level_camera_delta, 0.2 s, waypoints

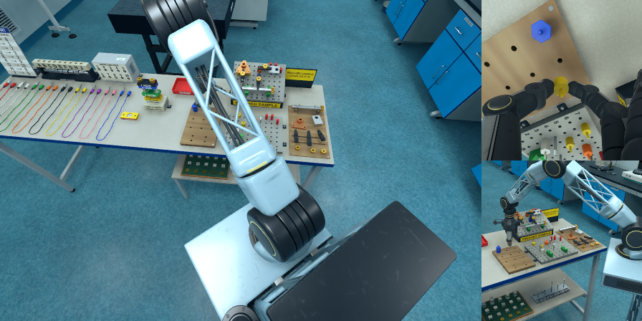R -177 792 853, 3 100 5, 59 -6 81, 16, tips 0 -22 175, 30 111 168, 0 18 177, -30 115 165. Camera 876, 0 85 53, 100 0 0

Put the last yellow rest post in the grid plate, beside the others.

R546492470500500500485t500517493i500498501m500475489r500492505
